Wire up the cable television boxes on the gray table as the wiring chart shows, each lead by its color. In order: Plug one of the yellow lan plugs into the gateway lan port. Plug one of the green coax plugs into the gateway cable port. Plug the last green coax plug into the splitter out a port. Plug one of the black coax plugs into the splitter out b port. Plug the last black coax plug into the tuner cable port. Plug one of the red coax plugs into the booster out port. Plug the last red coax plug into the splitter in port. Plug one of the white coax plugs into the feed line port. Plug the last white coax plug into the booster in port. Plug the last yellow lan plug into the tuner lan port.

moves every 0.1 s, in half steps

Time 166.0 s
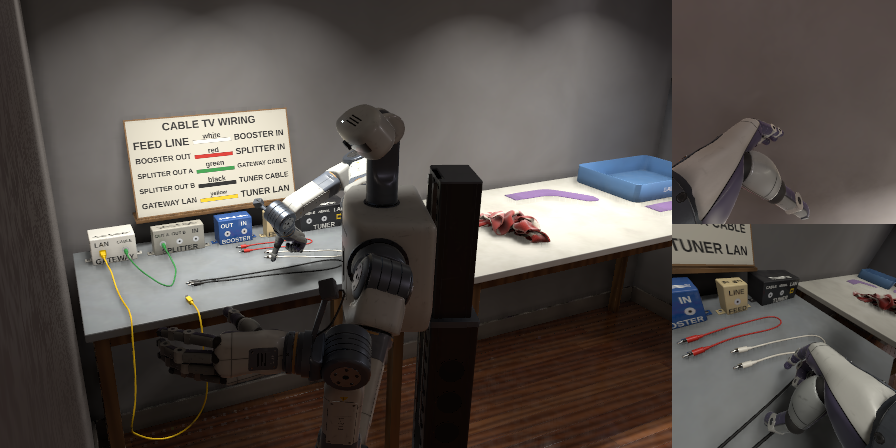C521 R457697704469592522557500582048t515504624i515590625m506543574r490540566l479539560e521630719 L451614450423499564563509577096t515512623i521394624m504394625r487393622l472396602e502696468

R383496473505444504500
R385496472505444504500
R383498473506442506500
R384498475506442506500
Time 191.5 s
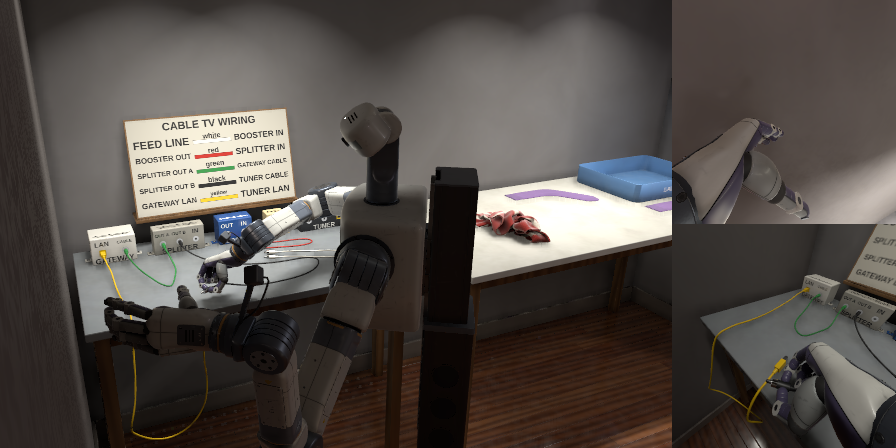C521 R412700642470589465423499564001t518533607i519555608m507544564r491541557l479540552e494655711 L427615470437499578577509563096t515512623i521394624m504394625r487393622l472396602e481696478

R531408554496512498500
R540418569493520500500t500503497i501493496r499501500l500501500
R548436583490528499500t500504497i501492496m500501499r500501500
R552452595487536498500t501505497i502491495
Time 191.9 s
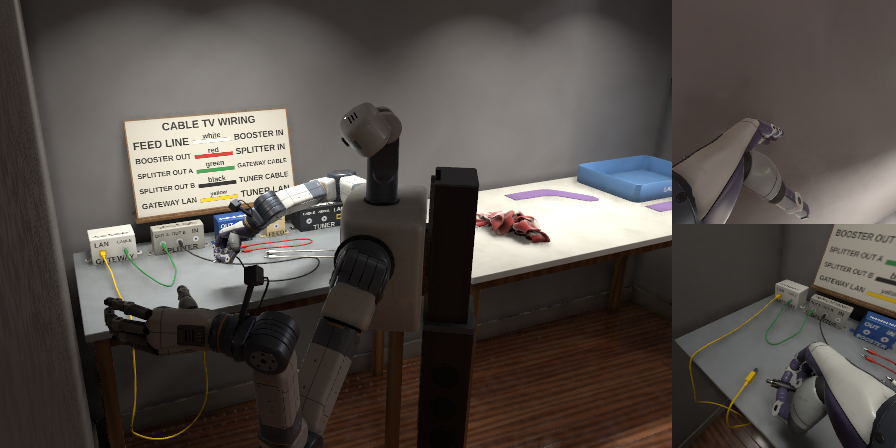C521 R422682658465587465435504576002t518533607i519555609m507545563r490543557l478542551e507646718 L427615470437499578577509563096t515512623i521394624m504394625r487393622l472396602e481696478

R554468598487538498500t501506496r500501499
R557482599487540498500t501507496i502490494
R558494601486542499500t500504497i501492496
R556502602486542499500t500502498i501494497
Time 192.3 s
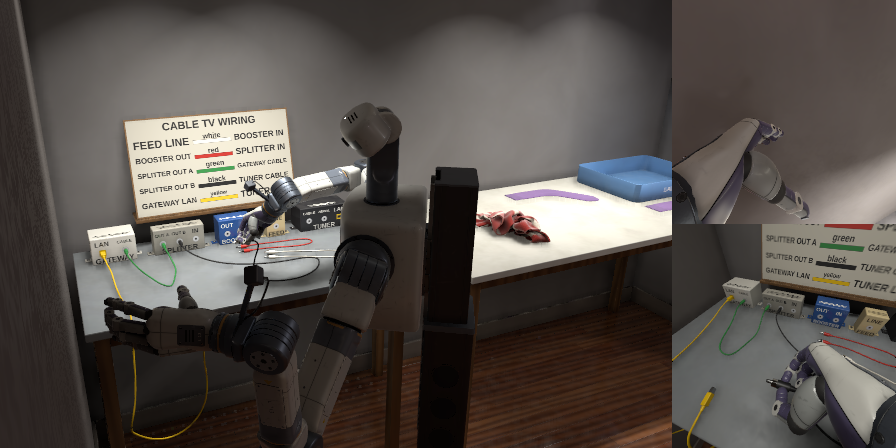C521 R433678679455584469460513591002t518533607i519555608m507545563r490543556l478542551e528638722 L427615470437499578577509563096t515512623i521394624m504394625r487393622l472396602e481696478

R558508601487542498500m500500501r500500501
R558512601486544496500
R556516602485544497500
R555522600486544499500e574476488
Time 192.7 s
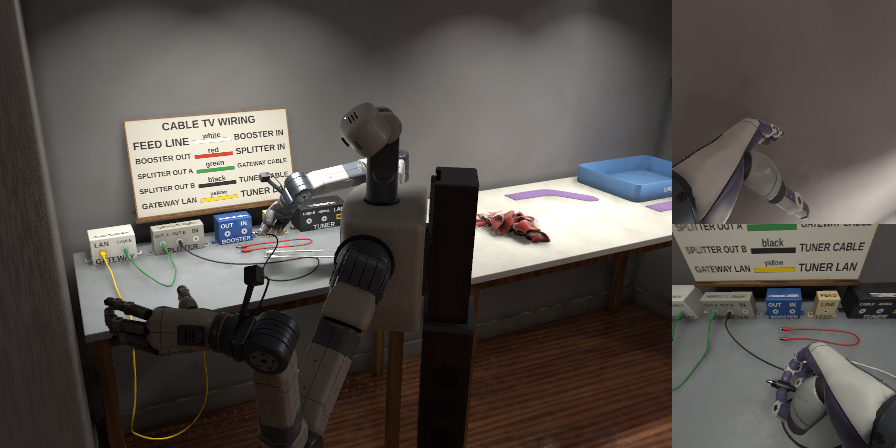C521 R445681701448582475491524597003t518533607i519555609m507545564r490543557l478542551e547631721 L427615470437499578577509563096t515512623i521394624m504394625r487393622l472396602e481696477

R557524599487544498500
R556526597486544496500
R555530600485546497500
R554532598486546499500
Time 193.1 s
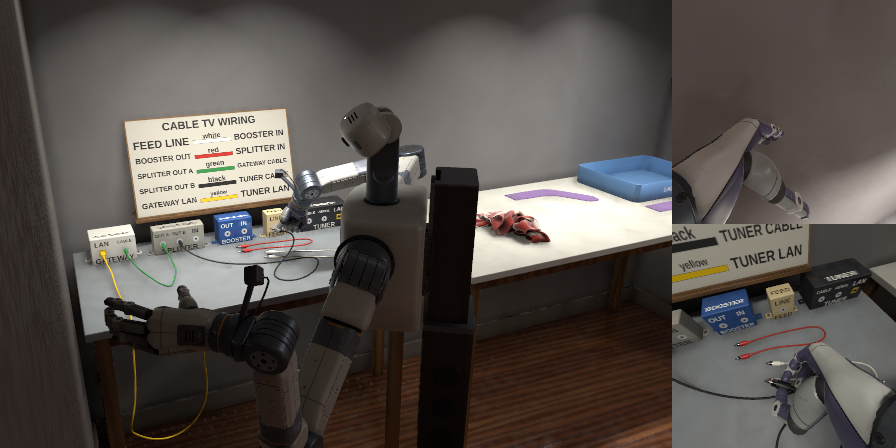C521 R457687722442580485522534591003t518533607i519555609m507545564r490543557l478542551e559627717 L427615470437499578577509563096t515512623i521394624m504394625r487393622l472396602e481696477

R553532596486546499500
R555532595485546497500
R554534598485546497500e513500495
R553534596486546496500e508502498
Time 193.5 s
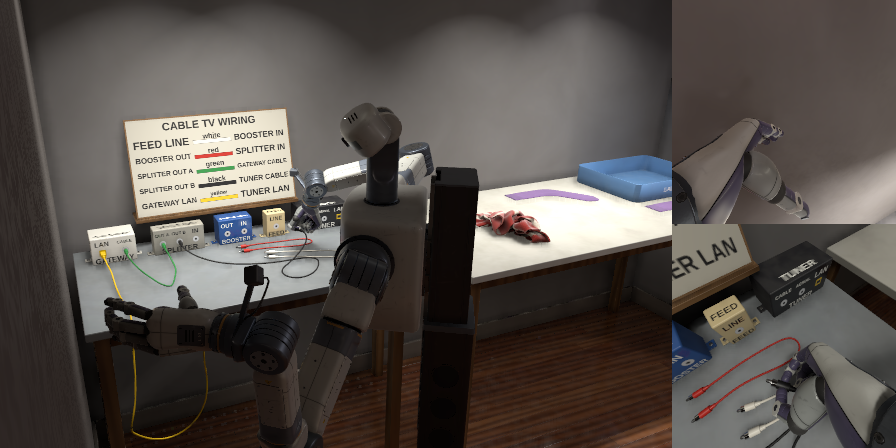C521 R468694742439579496551543575003t518533607i519555609m507545564r490543557l478542551e564625715 L427615470437499578577509563096t515512623i521394624m504394625r487393622l472396602e481696477

R553534596487546498500e498506501
R552534590486546499500i501493496m500499501
R547532586486544499500t500502498m500499500
R540526574487538498500
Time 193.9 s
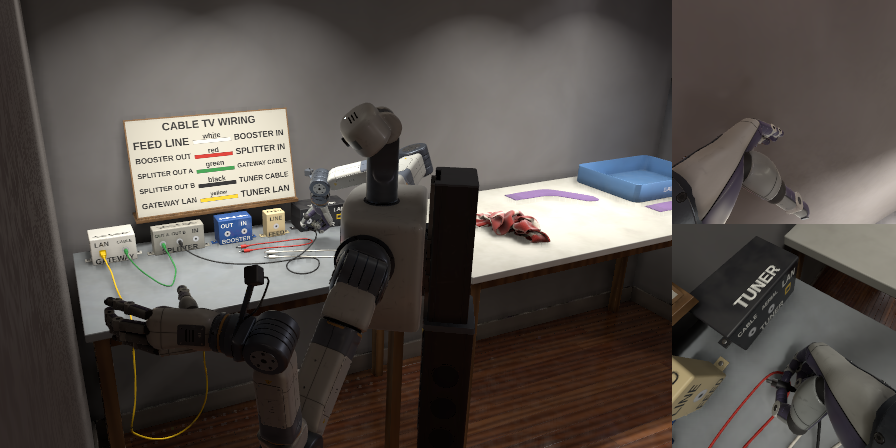C521 R479701762440580507572549550002t518533607i519555608m507544564r490543557l478542551e563626716 L427614470437499578577509563096t515512623i521394624m504394625r487393622l472396602e481696477

R532520560489532497500
R523514540494522497500
R516508528497516499500l501499501
R508504514
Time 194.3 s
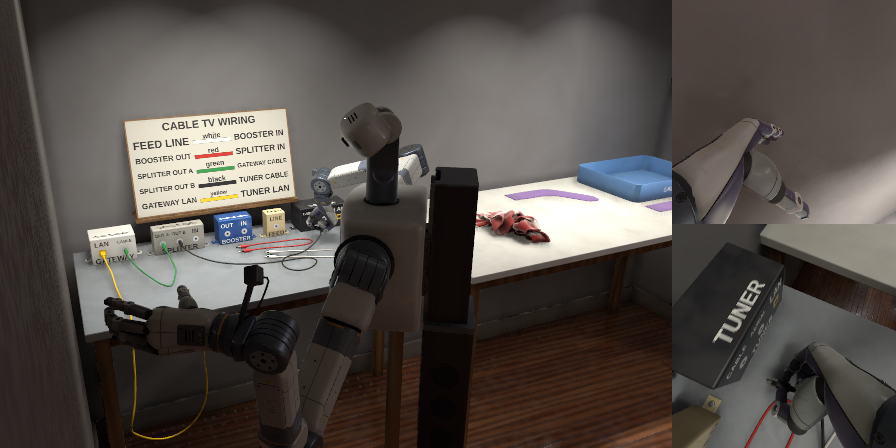C521 R483703769443581512578550536002t518533607i519555608m507544564r490543557l478542552e560627717 L427615470437499578577509563096t515512623i521394624m504394625r487393622l472396602e481696477

hold
R500500500
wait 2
R496500514503504501500
R493500527506510503500
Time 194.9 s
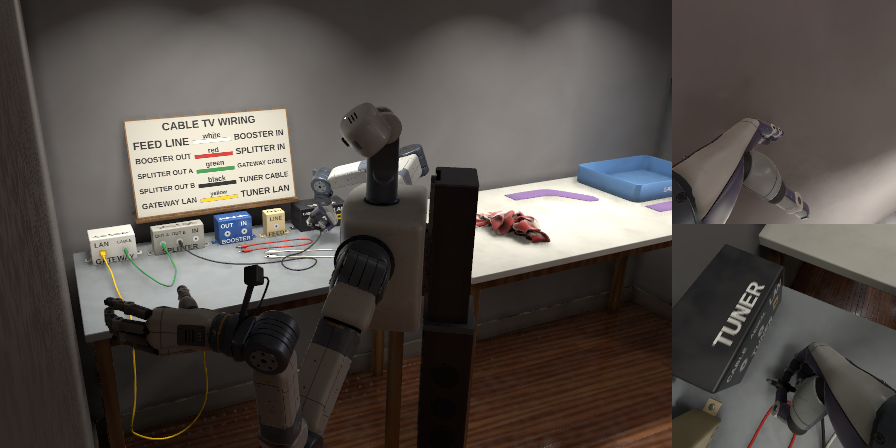C521 R483703771443581513579550535002t518533607i519555608m507544564r490543557l479541552e559627717 L427615470437499578577509563096t515512623i521394624m504394625r487393622l472396602e481696477

R489500537509512504500
R490500536511510503500
R492500526508506502500
R494500517
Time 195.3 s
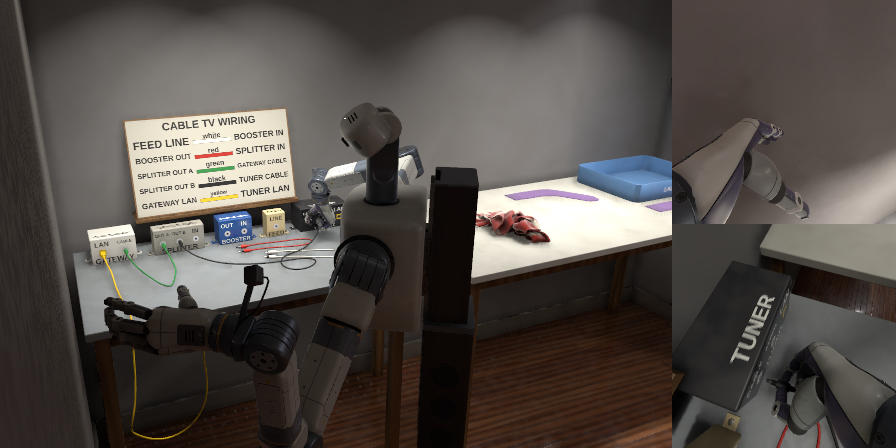C521 R481703778442578522580550533002t518533607i519555608m507544564r490543557l479541552e556628718 L427615470437499578577509563096t515512623i521394624m504394625r487393622l472396602e481696477

R494500513
R495500512
R494500510
R496500509
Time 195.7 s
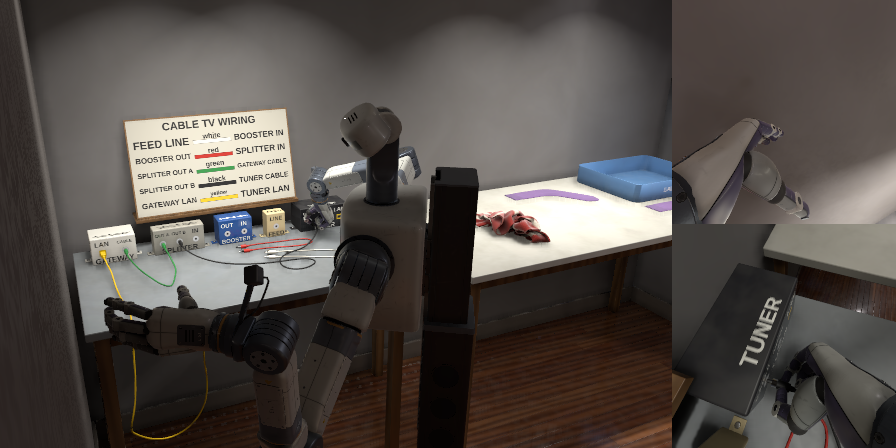C521 R480703780442578523580550533002t518533607i519555608m507544564r490543557l479541552e554629719 L427615470437499578577509563096t515512623i521394624m504394625r487393622l472396602e481696477

R496500509i501493496
R494500510t500503498i501492495l500501499
Rt501504498i502491495r500500499
Rt501505498i502490495m500501499
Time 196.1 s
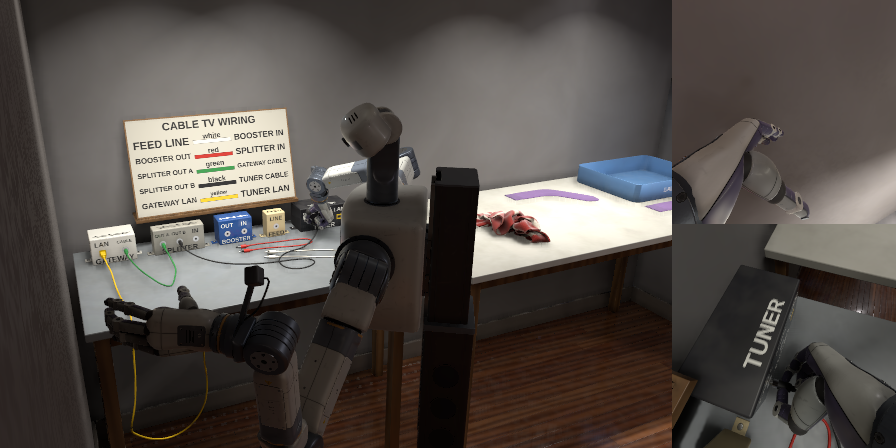C521 R480703782442578523580550533002t517533607i519555608m507544564r490543557l478541552e553630719 L427615470437499578577509563096t515512623i521394624m504394625r487393622l472396602e481696477

Ri502490494
Rt502507496i502489493
hold
R495500507t502512494i503485490m500500501
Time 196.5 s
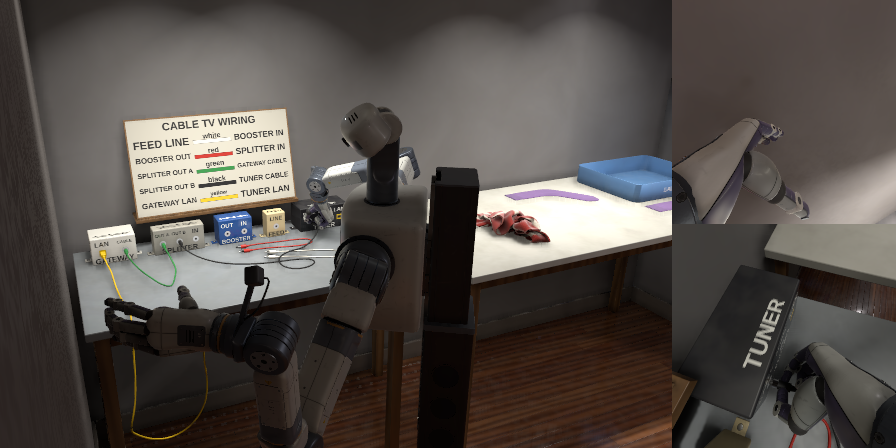C521 R480703782442578523580550533002t517533607i519555608m507545563r490543556l478542551e553630719 L427615470437499578577509563096t515512623i521394624m504394625r487393622l472396602e481696477

R492500509t503517490i504480485
R489500513
R489500513t504518490i504479485m500500499
R490500515i505479485
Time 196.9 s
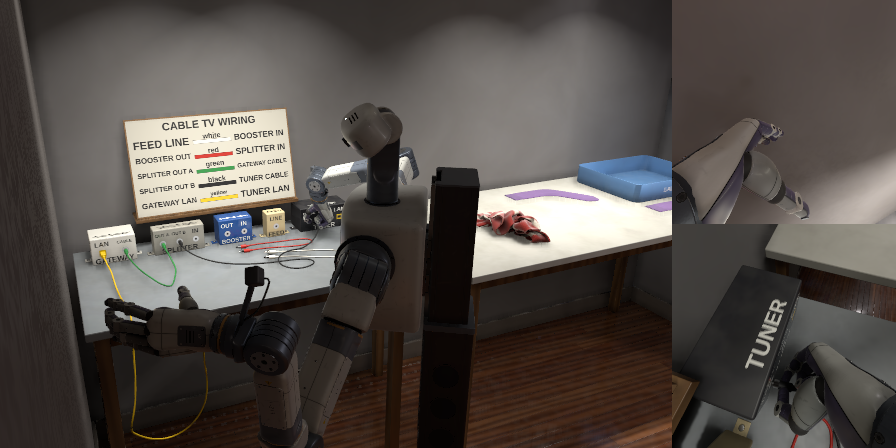C521 R480703782442578523580550533001t516534606i519555608m507545564r490543556l478542551e552630719 L427615470437498578577509563096t515512623i521394624m504394625r487393622l472396602e481696477

R490498515
R490498515
R490498515
Rt504519488i505480486
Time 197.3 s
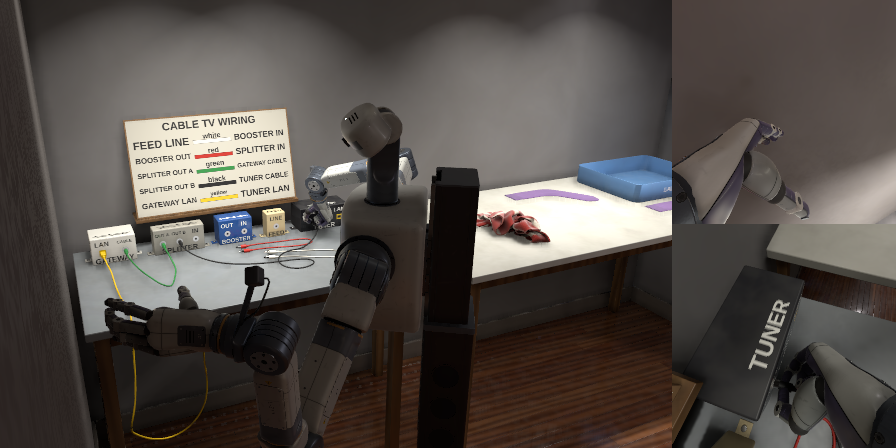C521 R479703783442579523581550533001t516534606i519555608m507545563r490543556l478542551e551630720 L427615470437498578577509563096t515512623i521394624m504394625r487393622l472396602e481696477

hold
R492498514
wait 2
R498500504
R502500496
